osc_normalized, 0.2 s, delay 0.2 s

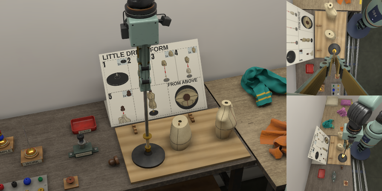R 626 49 340, 0 0 -100, -74 68 0, 11. Camera -20 800 1009, 53 -61 -59, -77 -63 -4

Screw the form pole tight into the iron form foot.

[-0.003, -0.002, -0.002, -0.004, 0.008, -0.490, 1.00]
